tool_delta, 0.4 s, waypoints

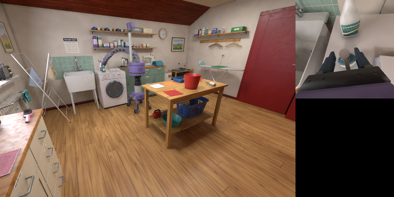R -1021 362 2885, -53 67 52, 69 -1 72, 60. Base. Camera 553, 0 38 93, 100 1 0

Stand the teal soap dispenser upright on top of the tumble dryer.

R484502417500500500500 B500500500
